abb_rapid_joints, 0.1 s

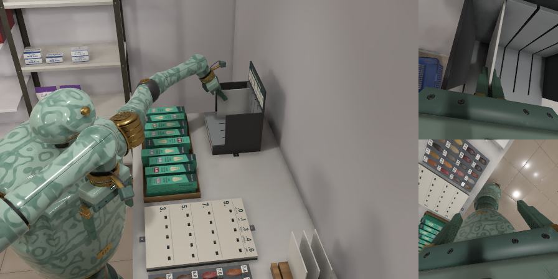R joints 139 30 -85 106 -94 129 -144, 333 -100 407, 0 0 -100, 0 -100 0, 110. L joints 111 123 -92 46 121 -76 -21, 44 885 137, 43 38 -82, 66 -75 0, 4. Torso joints 332. Base. Camera 891 -559 1140, -43 68 -60, 84 54 1
T_ROB_R: MoveAbsJ [138.6,29.8,-85.0,105.8,-93.7,129.1,-143.7], vmax, fine, tool0;
T_ROB_R: g_MoveTo 110.0;
T_ROB_L: MoveAbsJ [111.3,123.4,-91.8,45.6,121.2,-75.6,-20.5], vmax, fine, tool0;
T_ROB_L: g_MoveTo 3.7;
Set_torso [332.0];
Set_base [0.0,0.0,0.0];

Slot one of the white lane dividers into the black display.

T_ROB_R: MoveAbsJ [138.6,29.7,-85.0,105.8,-93.7,129.1,-143.7], vmax, fine, tool0;
T_ROB_L: MoveAbsJ [111.5,123.3,-92.0,45.3,121.1,-75.5,-20.7], vmax, fine, tool0;
T_ROB_L: g_MoveTo 19.7;
